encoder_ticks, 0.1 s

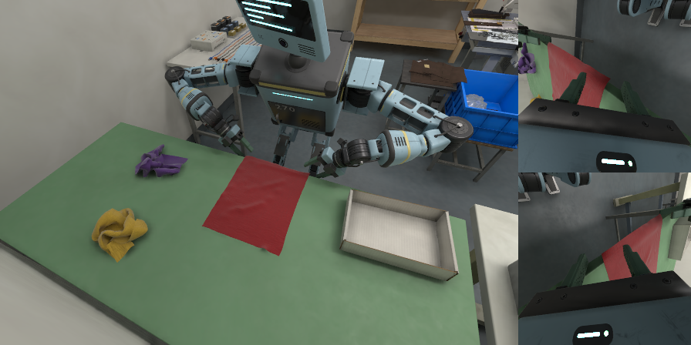R joints 109 75 -94 140 98 -43 -125, 338 -155 14, 0 69 -72, 0 72 69, 64. L joints 98 74 -81 139 98 -47 -125, 341 154 16, -1 -69 -72, 0 72 -69, 64. Torso joints 332. Base. Camera 1038 264 751, -60 -31 -73, -41 91 -5
3291,2896,974,3641,3163,1557,630,64,3160,2887,1125,3630,3169,1510,625,64,332,0,0,2048

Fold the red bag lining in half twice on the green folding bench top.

3264,2859,958,3626,3113,1590,654,64,3164,2845,1079,3616,3114,1544,656,64,333,0,0,2048
